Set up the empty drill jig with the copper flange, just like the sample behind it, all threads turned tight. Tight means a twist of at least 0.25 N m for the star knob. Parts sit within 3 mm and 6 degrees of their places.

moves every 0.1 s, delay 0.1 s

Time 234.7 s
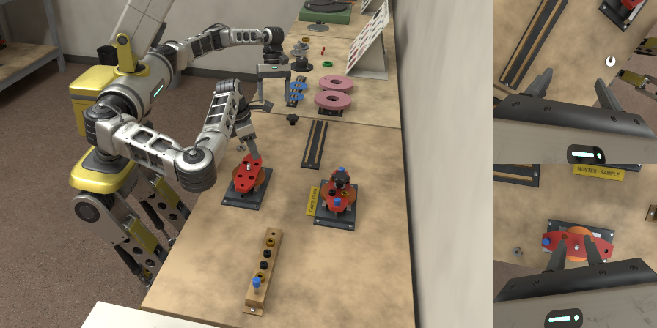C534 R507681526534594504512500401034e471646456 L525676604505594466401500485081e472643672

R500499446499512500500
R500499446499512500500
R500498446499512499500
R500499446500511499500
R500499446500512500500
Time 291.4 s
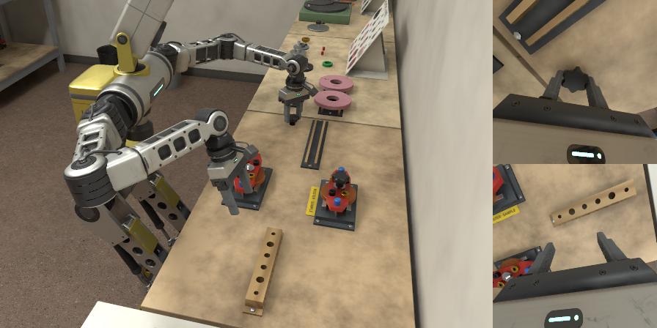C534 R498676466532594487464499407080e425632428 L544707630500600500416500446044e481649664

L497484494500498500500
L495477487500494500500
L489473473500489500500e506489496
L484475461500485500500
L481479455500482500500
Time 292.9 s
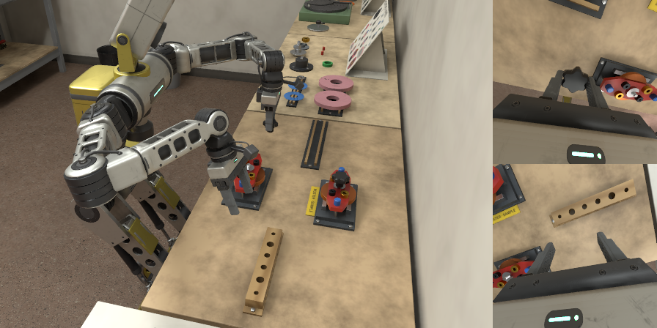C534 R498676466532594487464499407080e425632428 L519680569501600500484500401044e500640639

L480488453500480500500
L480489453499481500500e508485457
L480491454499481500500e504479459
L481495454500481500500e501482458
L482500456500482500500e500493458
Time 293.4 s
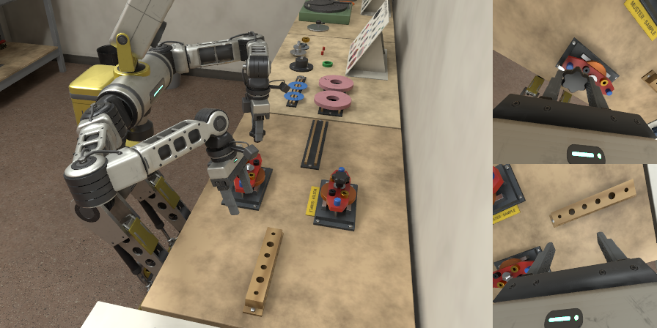C534 R498676466532594487464499407080e425632428 L508675543501600501521500402044e505632616

L486509466499486500500e499501469
L491516479499491500500e499505480
L496516491e500507491
L499513497e501507499
L500509500
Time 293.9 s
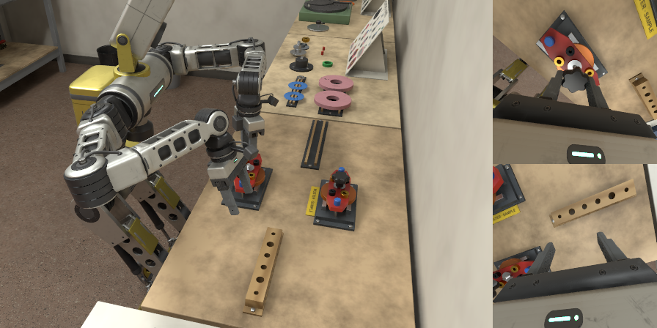C534 R498676466532594487464500407080e425633428 L502681529500600501538500408044e505632601

L500505501
L500503501
L500503500
hold
hold
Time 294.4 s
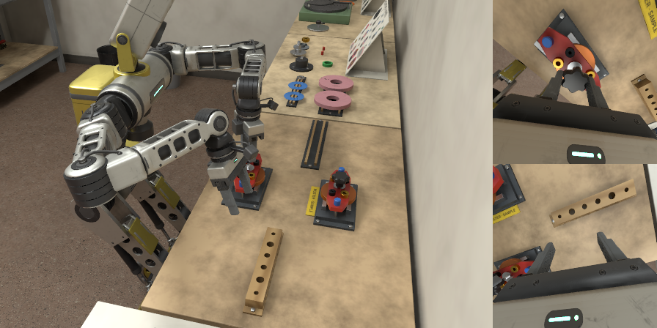C534 R498676466532594487464499407080e425632428 L502684529500600500538500408044e505634601

hold
L500504500
L501509500
L501510500
L500508500
L500505500
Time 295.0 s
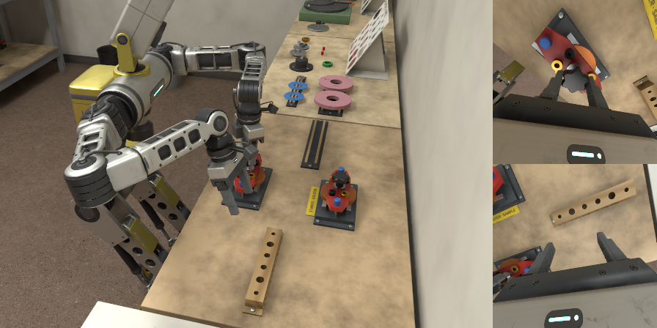C534 R498676466532594487464499407080e425632428 L502687529500600500538500407044e505635601

L500503500
hold
hold
L500501500500507500500
L500501500500518500500
L500501500500534500500
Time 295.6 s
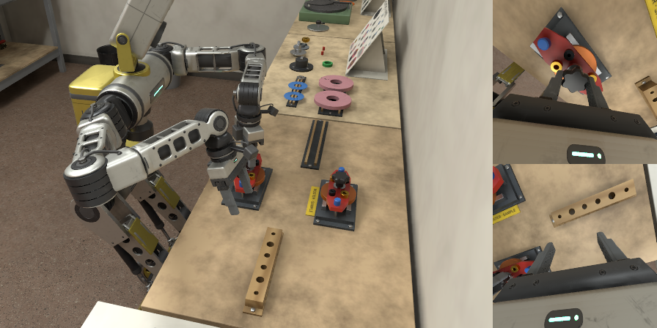C534 R498676466532594487464499407080e425632428 L502688529500600500534500406044e505636601

L500501500500547500500
L500501499500553501500
L500501499500555501500
L500501499500555500500
L500501499500555500500
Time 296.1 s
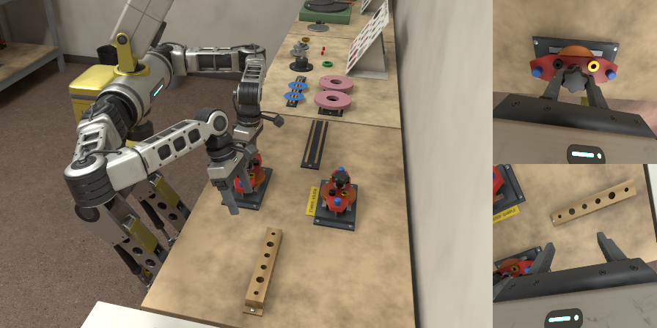C534 R498676466532594487464499407080e425632428 L502688530500600500452500412044e505637601

L500501499500555500500
L500501499500555500500
L500501499501556500500
L500501499501556500500
L500501499501555500500
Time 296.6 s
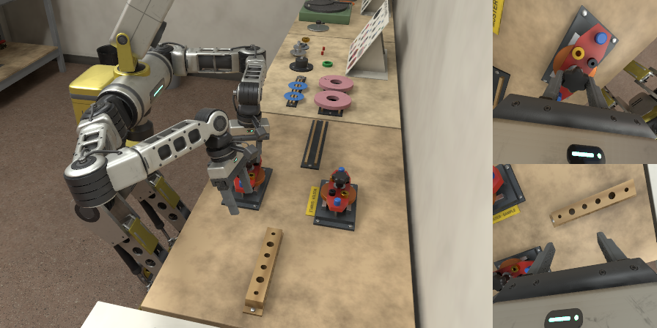C534 R498676466532594487464499407080e425632428 L502688530500600500400500498044e505638602

L499501499501555500500
L499501499501555500500
L499501499501555500500
L499501499501555500500
L499501499500555500500
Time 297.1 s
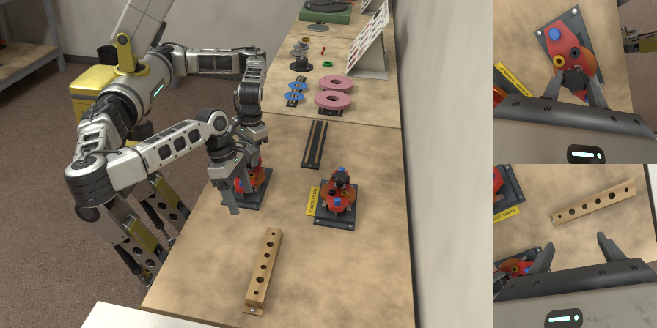C534 R498676466532594487464499407080e425632428 L502688530500600500447500585044e505639602

L499501499500555499500
L499501499500556499500
L499501499500556499500
L499501499500555499500
L499501500500555499500
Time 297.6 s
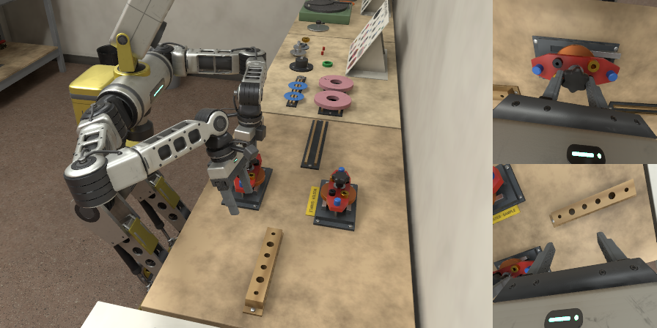C534 R498676466532594487464499407080e425632428 L502688529500600500547500588044e505639601

L499501500500553499500
L499501500500540499500
L499501500500525500500
L499501500500512500500
hold
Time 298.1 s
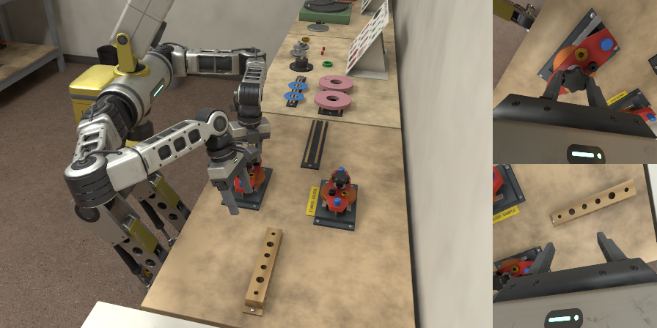C534 R498676466532594487464499407080e425632428 L502688529500600500596500527044e505640601

hold
L499501500500501500516
hold
hold
hold
